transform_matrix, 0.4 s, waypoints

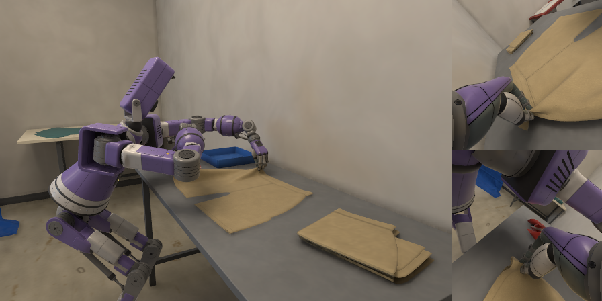R 287 113 874, -1 3 -100, -52 86 3, 0, tips 14 35 124, 22 47 125, 3 48 125, -12 47 122. L 682 234 843, 4 2 -100, -51 86 0, 0, tips 17 -39 125, 21 -56 126, 5 -52 125, -13 -47 121. Base. Camera 593 -1268 1273, -5 97 -22, 100 5 -1
right matrix: -0.857 -0.516 -0.014 0.287 -0.516 0.856 0.031 0.113 -0.004 0.034 -0.999 0.874; gripper: 0.000; thumb: 0.014 0.035 0.124; index: 0.022 0.047 0.125; middle: 0.003 0.048 0.125; ring: -0.012 0.047 0.122
left matrix: -0.858 -0.511 0.040 0.682 -0.511 0.859 0.024 0.234 -0.047 0.000 -0.999 0.843; gripper: 0.000; thumb: 0.017 -0.039 0.125; index: 0.021 -0.056 0.126; middle: 0.005 -0.052 0.125; ring: -0.013 -0.047 0.121
base: 0.000 0.000 0.000

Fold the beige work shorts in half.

right matrix: -0.857 -0.514 -0.032 0.294 -0.515 0.856 0.041 0.104 0.006 0.052 -0.999 0.899; thumb: 0.021 0.078 0.101; index: 0.017 0.024 0.111; middle: 0.005 0.036 0.118
left matrix: -0.857 -0.511 0.062 0.685 -0.510 0.859 0.036 0.229 -0.072 -0.001 -0.997 0.854; thumb: 0.022 -0.082 0.100; index: 0.019 -0.030 0.114; middle: 0.005 -0.039 0.118; ring: -0.013 -0.048 0.121
